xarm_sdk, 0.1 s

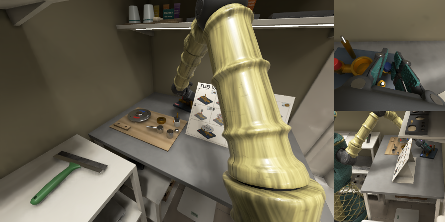R 748 -666 83, 10 -82 -57, -99 -12 0, 19. Base. Head -30 31. Camera 129 -47 494, 74 -43 -52, -51 -86 0
arm.set_servo_cartesian([747.7, -665.9, 83.3, 180.0, -55.4, -83.0])
arm.set_gripper_position(142)
base.move(0.0, 0.0, 0.0)
head.move(-30.4, 31.0)

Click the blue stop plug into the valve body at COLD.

arm.set_servo_cartesian([747.6, -664.9, 86.5, 179.8, -55.2, -82.9])
arm.set_gripper_position(242)
